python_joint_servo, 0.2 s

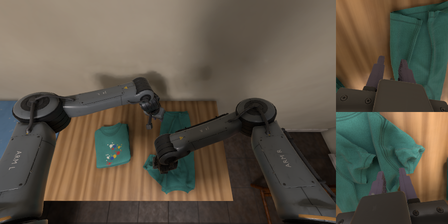R joints 75 7 -110 115 -68 -25 11, 251 33 96, 0 14 -99, -5 99 14, 28. L joints 80 21 -102 87 -66 -6 135, 492 54 122, 3 -14 -99, -34 -93 12, 30. Torso joints 645. Base. Head 0 66. Camera 220 0 815, 41 0 -91, 0 -100 0
right.servo_j([1.308, 0.124, -1.927, 2.006, -1.182, -0.434, 0.197])
right.gripper.move(0.028)
left.servo_j([1.402, 0.360, -1.782, 1.515, -1.152, -0.113, 2.362])
left.gripper.move(0.030)
torso.move(0.645)
base.move(0.000, 0.000, 0.000)
head.move(0.000, 1.150)

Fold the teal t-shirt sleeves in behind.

right.servo_j([1.304, -0.065, -1.947, 1.848, -1.234, -0.374, 0.291])
left.servo_j([1.402, 0.361, -1.783, 1.515, -1.151, -0.114, 2.361])
